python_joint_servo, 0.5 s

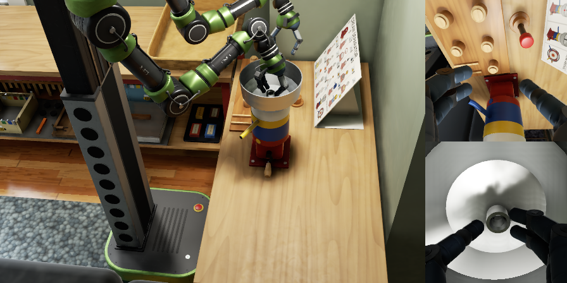R joints -43 19 96 -36 -99 -118, 507 81 1055, -4 3 -100, -87 49 5, 29, tips 0 -23 145, 12 23 147, -12 24 147. L joints 34 13 92 40 -87 142, 533 394 1000, -9 -31 -95, 97 -26 -1, 55, tips 0 37 146, 12 -36 146, -12 -36 147. Torso joints 780. Base. Camera 614 -1252 2190, -17 68 -72, 98 16 -9
right.servo_j([-0.747, 0.326, 1.673, -0.629, -1.720, -2.062])
right.gripper.move(0.029)
right.move_thumb(0.000, -0.023, 0.145)
right.move_index(0.012, 0.023, 0.147)
right.move_middle(-0.012, 0.024, 0.147)
left.servo_j([0.591, 0.234, 1.599, 0.705, -1.521, 2.482])
left.gripper.move(0.055)
left.move_thumb(0.000, 0.037, 0.146)
left.move_index(0.012, -0.036, 0.146)
left.move_middle(-0.012, -0.036, 0.147)
torso.move(0.780)
base.move(0.000, 0.000, 0.000)

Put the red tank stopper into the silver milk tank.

right.servo_j([-0.640, 0.291, 2.035, -0.605, -1.877, -2.402])
right.gripper.move(0.056)
right.move_thumb(0.000, -0.037, 0.146)
right.move_index(0.012, 0.036, 0.147)
right.move_middle(-0.012, 0.036, 0.147)
left.servo_j([0.405, 0.254, 1.382, 0.575, -1.223, 2.132])
left.gripper.move(0.056)
left.move_thumb(0.000, 0.037, 0.145)
